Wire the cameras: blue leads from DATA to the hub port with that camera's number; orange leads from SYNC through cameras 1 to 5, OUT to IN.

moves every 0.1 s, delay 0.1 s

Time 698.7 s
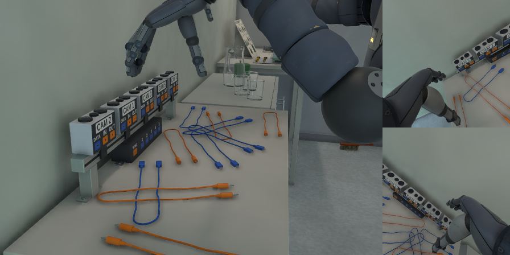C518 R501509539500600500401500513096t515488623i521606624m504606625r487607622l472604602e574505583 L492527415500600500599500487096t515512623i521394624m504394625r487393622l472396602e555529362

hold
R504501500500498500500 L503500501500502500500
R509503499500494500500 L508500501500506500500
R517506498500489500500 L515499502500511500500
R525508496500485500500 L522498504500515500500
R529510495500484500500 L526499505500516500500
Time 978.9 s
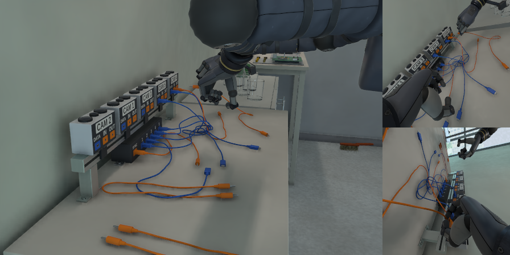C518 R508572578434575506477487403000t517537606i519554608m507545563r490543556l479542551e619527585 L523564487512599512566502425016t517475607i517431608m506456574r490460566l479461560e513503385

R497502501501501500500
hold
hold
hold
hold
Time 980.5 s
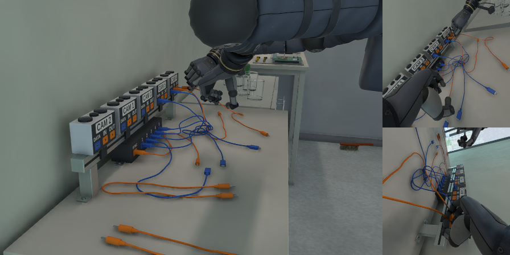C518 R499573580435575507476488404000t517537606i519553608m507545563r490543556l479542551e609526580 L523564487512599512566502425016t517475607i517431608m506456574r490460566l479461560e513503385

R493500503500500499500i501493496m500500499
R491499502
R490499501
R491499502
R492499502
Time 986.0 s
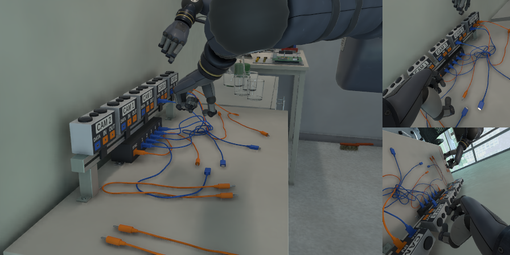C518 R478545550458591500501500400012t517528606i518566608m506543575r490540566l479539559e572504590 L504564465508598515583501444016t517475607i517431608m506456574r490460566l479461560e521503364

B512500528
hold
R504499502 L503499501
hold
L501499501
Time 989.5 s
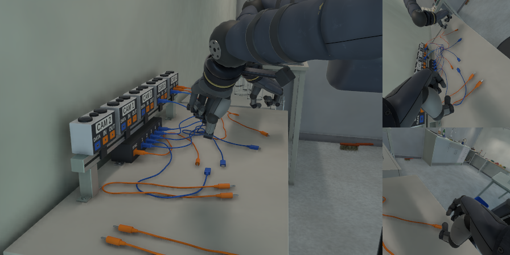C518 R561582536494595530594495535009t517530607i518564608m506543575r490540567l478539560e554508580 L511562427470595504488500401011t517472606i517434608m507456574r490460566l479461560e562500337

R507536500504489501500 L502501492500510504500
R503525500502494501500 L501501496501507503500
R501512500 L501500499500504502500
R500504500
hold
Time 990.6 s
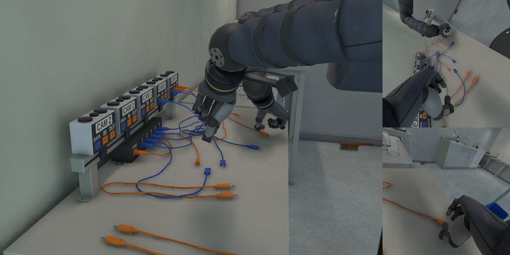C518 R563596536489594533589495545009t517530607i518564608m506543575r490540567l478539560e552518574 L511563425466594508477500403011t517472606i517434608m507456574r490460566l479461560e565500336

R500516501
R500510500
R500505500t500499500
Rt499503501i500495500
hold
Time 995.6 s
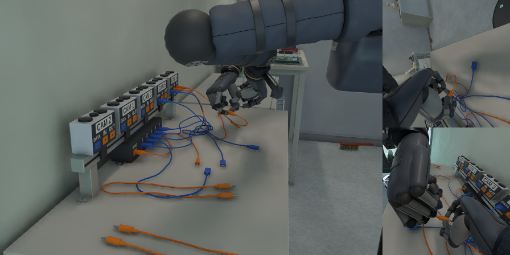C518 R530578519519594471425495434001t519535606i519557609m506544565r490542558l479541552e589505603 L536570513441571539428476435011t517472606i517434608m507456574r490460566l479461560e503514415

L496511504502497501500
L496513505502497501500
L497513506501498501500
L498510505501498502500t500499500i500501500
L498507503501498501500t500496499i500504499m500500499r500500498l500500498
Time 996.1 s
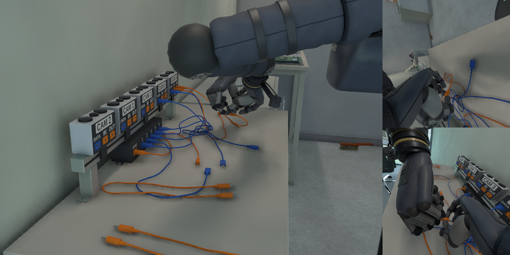C518 R530578519519594471425495434001t519535606i519557609m506545566r490542558l479541552e589505603 L534576515438569538431476432011t517472606i517434608m507456574r490460566l479461560e504521416

L499504501t500499500i500501500m499500500r501500500l499500500
L499502500t500497499i500503499m500500499r500500499l500500499
Lt500501500i500501500m500500501r500500501l500500501
Lt500498499i500503499m500500499r500500499l501500499
Lt500501501i500499501m500500501r500500501l500500501
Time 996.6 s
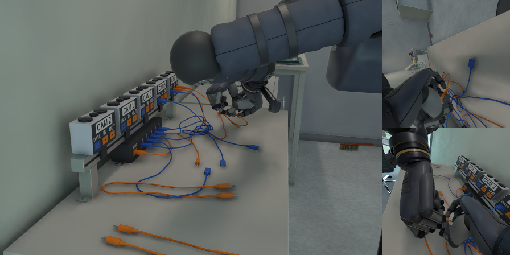C518 R530578519519594471425495434001t519535606i519557609m506545566r490542558l479541552e589505603 L534578516438568538432476431007t517469606i518438608m506457574r490460565l479461559e505523416

Lt500500501i500500501
Lt500498500i500502499m500500499r500499500l500500499
Lt500497500i500503500m500500501r500500501l501500500
L500499501t500499500i500502500m500500501r499500500
Lt501497499i501503499m500500498r500500498l500499499
L500500500t500501500i500501500m499500500r500500499l500499500
L499500500t500498499i500503499m500500499r500500499l500500499
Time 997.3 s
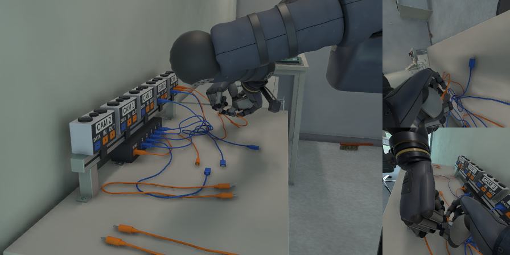C518 R530578519519594471425495434001t519535606i519557609m506545566r490542558l479541552e589505603 L533578516438568538432476431002t518466605i519441607m506457573r490460565l479460558e505522416

L499500501t500501500i500500501m500500502r500500501l500501501
L499500501t500500501i500499501
Lr500500501
Lt500497501i500504500
Lt500495500
Li501505500
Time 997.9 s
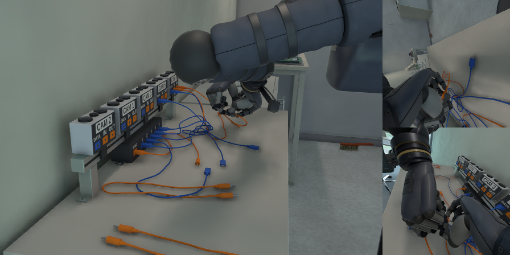C518 R530578519519594471425495434001t519535606i519557609m506545566r490542558l479541552e589505603 L533578516438568538432476431000t518464606i518443608m506457574r490460566l478461559e505522416

Li500499500
Lt500501499i500502498m500500499
Lt500500499i500504498m500500497r500500498l501499498
Lt500500499i501504499r500500497
Lm500500497r500500497l501500497
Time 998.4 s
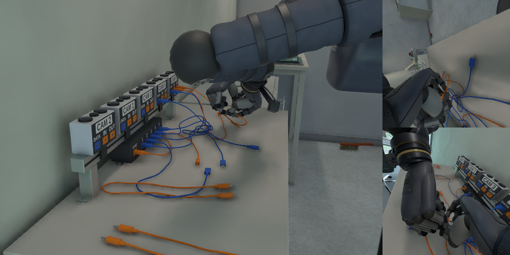C518 R530578519519594471425495434001t519535606i519557609m506545566r490542558l479541552e589505603 L533578516438568538432476431000t518463606i519445608m506457572r490460565l479461558e505522416

Lt500498499m500500497r500500497l500500498
Lr500499498l500499498
hold
Rt500503499i500497498l500500501
Rt500501500i500499500l500500501
Rt500499500i500501500l500500499
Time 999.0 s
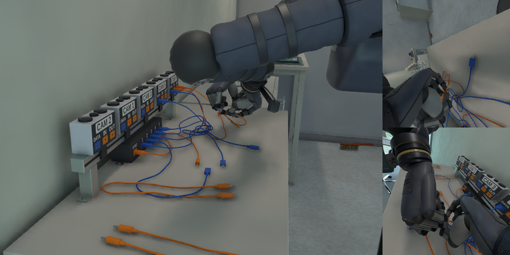C518 R530578519519594471425495434001t519535606i518557609m506545566r490542558l478541553e589505603 L533578516438568538432476431000t518463606i519445608m506457569r490459561l479460555e505522416

Rt500498500i500502500l500500499
Rt500496500i500503500
Rt500495500i500504500
Rt499491501i499510499m500499504r500500502l500500502
Rt499495501m500500505l500500503
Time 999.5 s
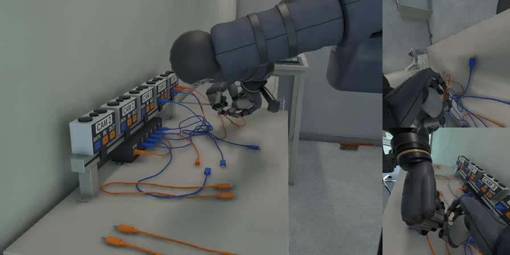C518 R530578519519594471425495434009t519529606i518562609m506544566r490542558l478541552e589505603 L533578516438568538432476431000t518463606i519445608m506457569r490459561l479460555e505522416

Rt499497500i499505499m500500506r500497504l500500503
Rm500500504r500498504l501498504
Rm500499503r500498503
Rt499500500r500500502l501499503
R500499501m500500501r500500502
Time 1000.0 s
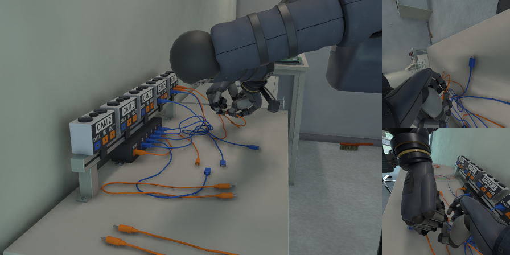C518 R530578519519594471425495434016t518525607i517569608m506543574r490539564l479539558e589505603 L533578516438568538432476431000t518463606i519445608m506457569r490459561l479460555e505522416

R500492509501498501500
R501486519501496501500r500501501l500500501
R504483534502494501500
R508483548502492501500 L500499501500499501500
R510486555502491501500e535493507 L497497503500495500500
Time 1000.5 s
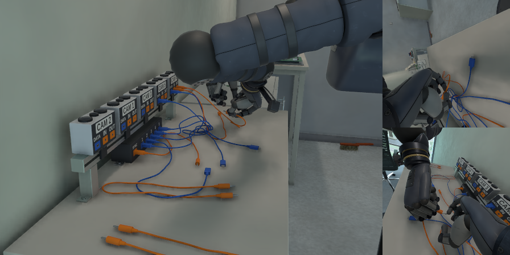C518 R532572533520595475431495428016t517525607i517569608m506544574r490540566l478539560e600503606 L533578516437568538432476430000t518463606i519445608m506457569r490459561l479460555e505522417

R512489555502491502500 L492494506500490499500
R512491555502492502500 L482491513499485499500
R512493555503492501500 L472488520499482499500e500494524
R512494556503491501500 L467488525499482499500
R512495556502491502500 L465489527499483499500
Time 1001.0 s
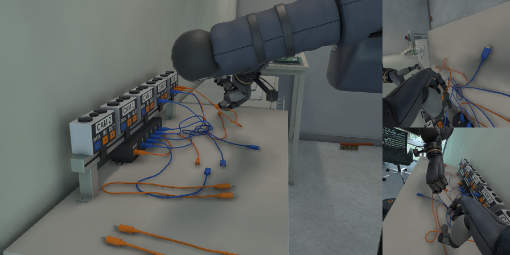C518 R538567563520596482443496418016t517525607i517569608m506544574r490540566l478539560e614501607 L522573524431570519452476415000t518463606i519445608m506457569r490459561l479460555e505521426

R513496556502491502500 L463492526499484498500
R513496555503491502500 L462494525500485499500
R513496555503491502500 L462498523500486499500t500497499i500504498m500499498r500499498l500500499
R513497555502491501500e498496501 L465501520500488499500l500500498
R512497553502491502500 L473504513500492500500t500496499m500500497r500499498
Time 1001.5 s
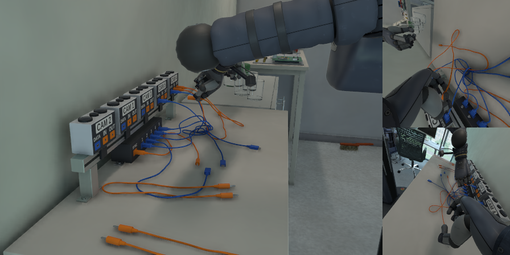C518 R545565593518598488457497410016t517525607i517569608m506544574r490540566l478539560e618501607 L502571536430572499476476406000t517463606i519446608m506456567r490458560l478460554e507520438

R511497548502492502500 L483504507500496500500t501495498i501505497m500500497r500499498l500499498
R509499535503493501500 L491503503t501496499i501504498r500499498
R505499523502494501500 L495502501t500498499i500503499
R502499511 L498501500501500501500m500500501r500501501l501501501
R500500503501499500500 Lm500500502
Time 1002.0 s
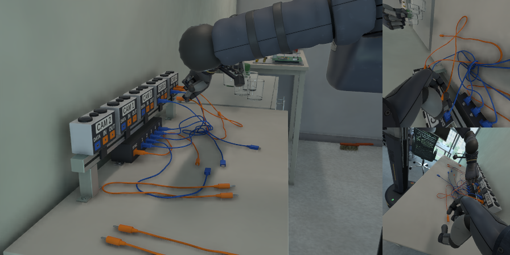C518 R549564610516598492468497405016t517525607i517569608m506544574r490540566l478539560e614501607 L496572538430572497480476405000t517463606i519446608m506456565r490458558l478459553e508521440

L500500499500500500500m500500503r500501502l501501502
hold
hold
L495500502500500499500
L489499503500500498500
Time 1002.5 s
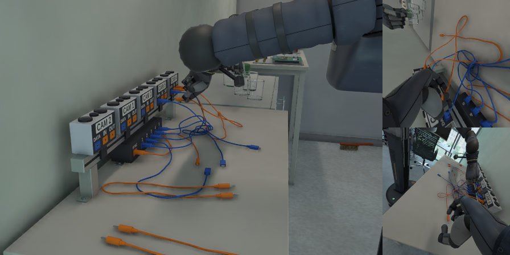C518 R549564610516598493468498405016t517525607i517569608m506544574r490540566l478539560e614501607 L496573538431572496480476405000t517463606i519446608m507456567r490459560l479460554e508521440

L487499503500501498500
L488500503499501498500
L490500503499501498500e499494502
L493499502
L496499501
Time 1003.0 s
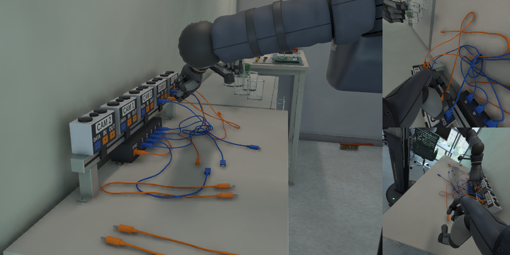C518 R549564611516598493468498405016t517525607i517569608m506544574r490540566l478539560e614501607 L490572539433574496478476406000t517463606i519446608m507456567r490459560l479460554e507519441

L499500500
hold
hold
L497501500
L494501500t501497499i501504498
L491500501m500500499
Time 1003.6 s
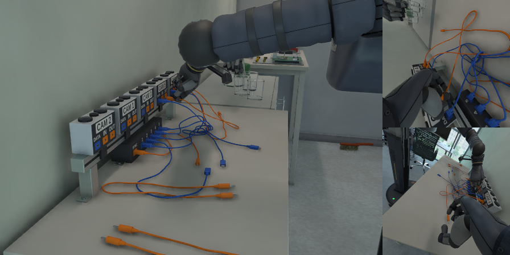C518 R549564611516598493468498405016t517525607i517569608m506544574r490540566l478539560e614501607 L488573540433574496478476406000t517463606i519446608m507456567r490459560l479460554e507519441

L489500502r499500499l500499499
L488499501t500496499
R500500500 L487500500500499501500t500495498i501504497m500500499r500499499
L485499500i501505497m500499498r500499498l500500499
L485500500t500494498i501506497m500499497r500499498l500499498
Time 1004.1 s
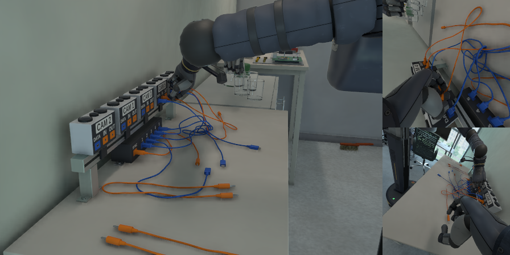C518 R549564611516598493468498405016t517525607i517569608m506544574r490540566l478539560e615501607 L485573540433574496478475406000t519463605i520446607m507456566r490458559l478459553e508519442

Lt499494498r500499498
Lt499493498i500507497
Lm500500499l500500499
Lr500500499
hold
L490499499
L495499499
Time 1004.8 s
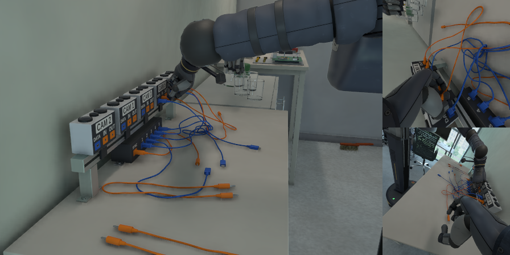C518 R549564610516598493468498405016t517525607i517569608m506544574r490540566l478539560e614501607 L485573541433574497477476406000t519463605i519446607m507455563r490457556l478458551e508519442

L498499499501499500500
L501500499501500499500
L502500499
hold
Lt501495498i501506497m500500501r500500501l500500501
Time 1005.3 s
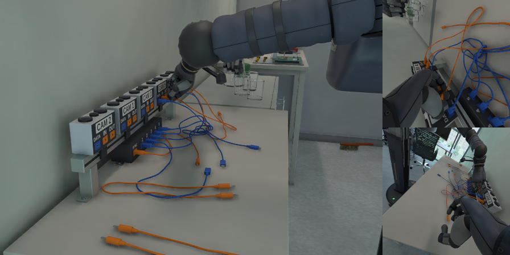C518 R548564611516598493468498405016t517525607i517569608m506544574r490540566l478539560e614501607 L485573540433574497478476405000t517462606i519446608m507455563r490457556l478458551e507519441

Lt500500499i500500498m500501505r500501504l501501504
L501500500t500505501i499494499m500501509r500502509l501502506
Lt500506502i499493500m500501509r500502507l501502506
Lt500505501i499494500r500501505
Ll500501502
Lt500500499i500499500m500500501l500500502
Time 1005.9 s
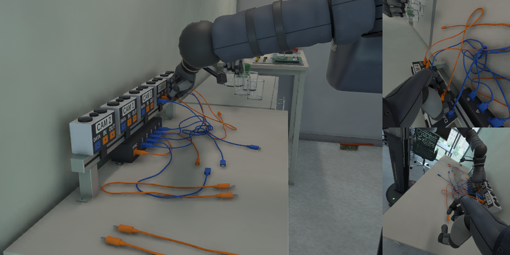C518 R549564611516598493468498405016t517525607i517569608m506544574r490540566l478539560e614501607 L486573540433575497478476405006t517468607i518438607m507457573r490460565l479461559e508519441

hold
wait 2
L503496499
L507490498
L514484496
L520479494t501501500i500499500
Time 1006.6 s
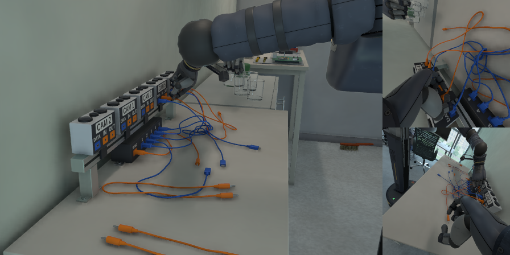C518 R549564611516598493468498405016t517525607i517569608m506544574r490540566l478539560e614501607 L489569540433575497477477405006t517468606i518438608m507457574r490460566l478461560e507518440

L519480495t500505500i499496500e497488498
L514486496
L508493497499500500500t500503500
hold
hold
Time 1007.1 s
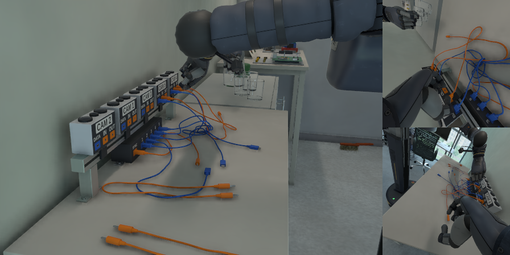C518 R549564611516598493468498405016t517525607i517569608m506544574r490540566l478539560e614500607 L495563538433574497477476406012t517472606i517434608m507457574r490460566l478461560e506514439

R500499498500499501500t500501500i500499500 L501499499500499500500t500499500i500501500
R499496492501497503500t500502499i500498499 L506495496500495497500i500502499
R496493484502495507500t500504499i500496499m500500498r500500498l500500498 L512492491501489494500t500496499i501504499m500500498r500500498l500500498
R493493471503492510500t500501500i500499500m500500501r500500501l501500500 L515489482502481490500t500499500i500501500m499500500r499500500l501500500
R491494460503491512500t500503499i500497499m500500499r500500499l501500499 L514489473503475487500t500497499i500503499m500500499r500500499l501500499
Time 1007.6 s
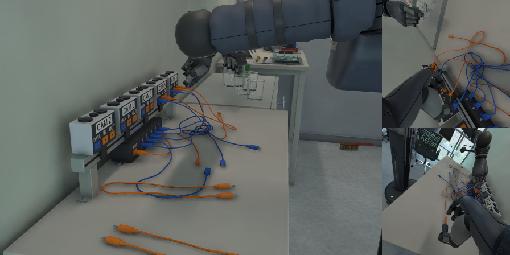C518 R547562604507600496475498403012t517528606i517566607m506543573r490540565l479539559e618500607 L500560534441580488491479403008t518470606i518437607m506457573r490460565l479461559e506514439

R489496454503491513500t500499500i500499500m500500501r500500501l500500501 L511491468504473486500t500501500i500501500m500500501r500500501l500500501
R489498453503491512500t501502499i501496499m500500499r500500499l500500499 L507495466505472485500i500499501m500500501r500500501
R489499453502491512500t501499501i500501501m500500501r500500501l500500501 L505498465507472485500t500501501e497509476
R489499453501491512500t500499501 L504499465508472486500
R489499453500491512500 L503502464509472488500
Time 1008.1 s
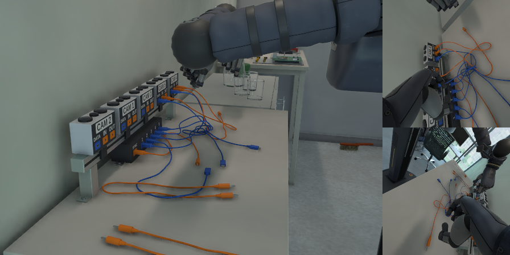C518 R540561579485599501492500400011t518528606i518565608m506543574r490540566l479539560e622500607 L505558515474594477536487408009t517470606i518436608m506457574r490460566l478461560e504519427

R489500454500491512500 L503504464510472488500
R489501454500491512500e491499501 L502506464512472489500
R489501454500491512500e488498502 L501509464513472490500
R489500453499492512500 L500512464514473492500
R489501454498492512500 L500516464515473493500
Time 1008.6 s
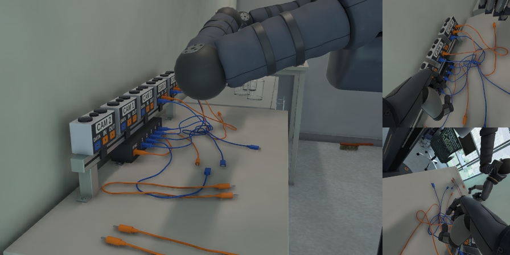C518 R533561554464593497509500400012t517528606i518566608m506543574r490540566l479539560e617500607 L507562496501600494575495435009t517470607i518436608m506457574r490460566l478461560e508531406

R489501454498491512500 L500519465515473495500
R489502455498491512500 L500525467515474496500
R489501455498491512500 L500531470515476497500e529522458
R490501455497491512500 L500537473514477499500e531521462
R491502458497491512500 L500542479512480500500e532521471
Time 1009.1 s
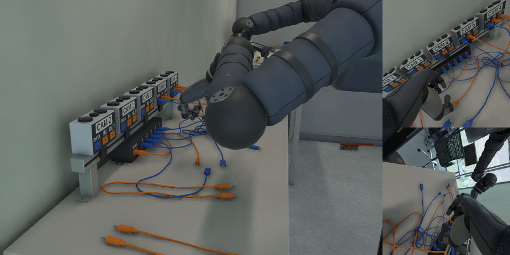C518 R527561529446583486525500403012t517528606i518566608m506543574r490540566l479539560e605503606 L507576481504597524597502475009t517470607i518436608m506457574r490460566l478461560e523543383

R491502462497491511500 L500544485510484501500e530520480
R493501473497492510500 L500537492506490501500
R496501483497494507500 L500527497503495501500
R499500493498497504500 L500513500502498501500
R500500498 L501504500
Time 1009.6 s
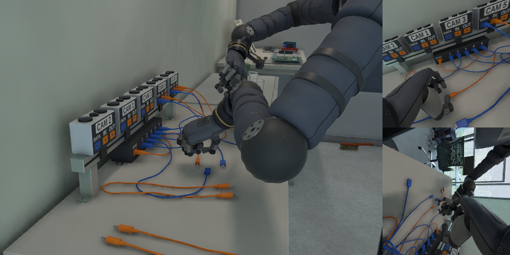C518 R524562516437574475537500407012t517528606i518566608m506543574r490540566l479539560e596507605 L507593477498594535600505493009t517470607i518436608m506457574r490460566l478461560e533550377

hold
hold
L499505500
L499510501
L500516501
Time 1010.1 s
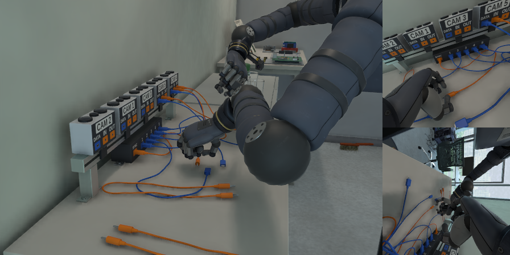C518 R524562516437573475537500407012t517528606i518566608m506543574r490540566l479539560e596507605 L507595477497594535600505493009t517470607i518436608m506457574r490460566l478461560e534551377

L501518500
L501515500
L500511500
hold
hold
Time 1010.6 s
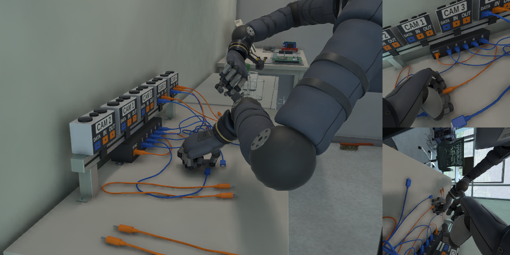C518 R524561516437573475536500407012t517528606i518566608m506543574r490540566l479539560e596507605 L507601477497594535600506492008t518469605i518436608m506457574r490460566l478461560e536553377

L499504500t499496501i500505500
hold
Li500505500
Li501505500
Li500503500
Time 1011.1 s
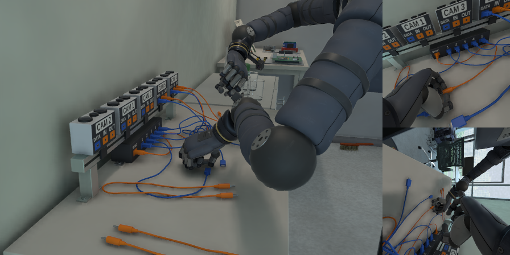C518 R524562516437573475536500407012t517528606i518566608m506543574r490540566l479539560e596507605 L507601477497594535600506492001t518465605i518441608m506457574r490460566l478461560e536553377

Lt499502501i500502499
Lt500499499i501503497m500500498r500500498l501500498
L500504499t500496498i501506496m500500497r500500497
Li501505497m500500497r500500497l501500497
Lt500495499i501506498m500500497r500500497
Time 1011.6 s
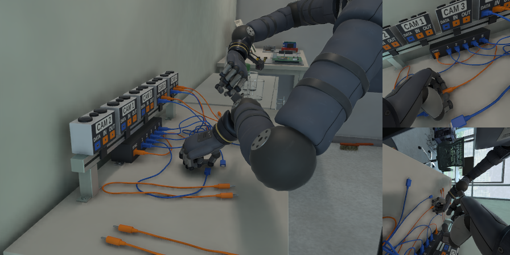C518 R524562516437573475536500407012t517528606i518566608m506543574r490540566l479539560e596507605 L507601477497594535600506493000t519465604i519443607m506457571r490460563l479461557e536553377

Lm500500497r500500497l501500497
Lm500500497r500500497
Lm500500497r500500497l500500498
R498501496 L499497499499501499500m500500497r500499497l500500498e495495499
R496503489e488498497 L499485499499504499500e491490496
